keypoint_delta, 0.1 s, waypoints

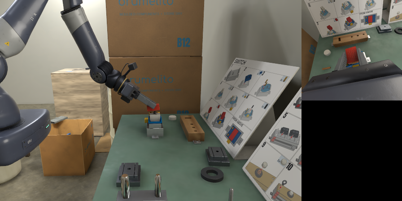R 3 221 811, 83 55 -6, 1 -13 -99, 33. Base. Camera 329, 0 25 97, 100 1 0

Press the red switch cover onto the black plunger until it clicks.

R503504500500498468499507533 B500501500
